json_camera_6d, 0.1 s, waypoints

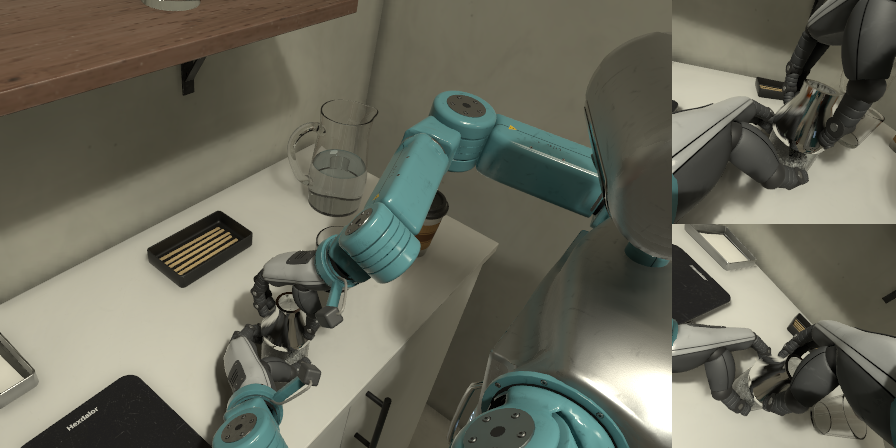R -70 130 746, -13 77 62, -80 -45 39, 56, tips 10 9 124, 22 79 125, 5 81 125. L -76 180 782, 45 1 89, 80 45 -40, 60, tips 15 -10 124, 21 -85 125, 4 -85 125. Camera 681, 13 -77 -63
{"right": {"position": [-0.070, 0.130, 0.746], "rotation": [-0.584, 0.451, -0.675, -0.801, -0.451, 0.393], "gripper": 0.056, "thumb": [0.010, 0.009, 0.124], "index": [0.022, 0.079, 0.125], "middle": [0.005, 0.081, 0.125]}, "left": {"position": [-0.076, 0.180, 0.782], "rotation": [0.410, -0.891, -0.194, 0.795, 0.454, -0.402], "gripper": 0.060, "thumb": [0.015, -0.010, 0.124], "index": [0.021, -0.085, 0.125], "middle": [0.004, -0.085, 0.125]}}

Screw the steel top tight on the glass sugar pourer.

{"right": {"position": [-0.069, 0.133, 0.750], "rotation": [-0.856, 0.234, -0.462, -0.502, -0.595, 0.628], "gripper": 0.040, "thumb": [0.023, 0.047, 0.116], "index": [0.020, 0.056, 0.120], "middle": [0.004, 0.066, 0.122]}, "left": {"position": [-0.077, 0.180, 0.782], "rotation": [0.406, -0.893, -0.192, 0.800, 0.449, -0.397], "gripper": 0.045, "thumb": [0.018, -0.046, 0.116], "index": [0.020, -0.061, 0.122], "middle": [0.004, -0.072, 0.123]}}
